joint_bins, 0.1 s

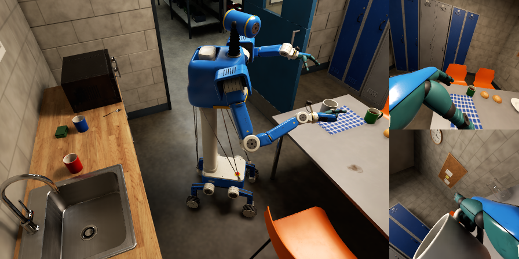R joints 16 33 -23 109 -12 -27 137, 659 -129 1102, 62 78 -2, 78 -62 0, 0, tips 55 100 78, 22 46 56, 5 45 53. L joints 3 64 3 129 35 -61 107, 566 322 1134, 60 -54 -59, -67 -74 0, 96, tips 15 12 123, 21 -106 124, 4 -106 125. Torso joints 692. Base. Camera 192 -1445 2034, -21 73 -65, 97 22 -7

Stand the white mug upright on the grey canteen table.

128 128 128 128 128 128 128 0 128 128 128 128 128 128 128 128 128 128 128 128 128 128 128 128 255 128 128 128 128 128 128 128 128 128 128 128 131 136
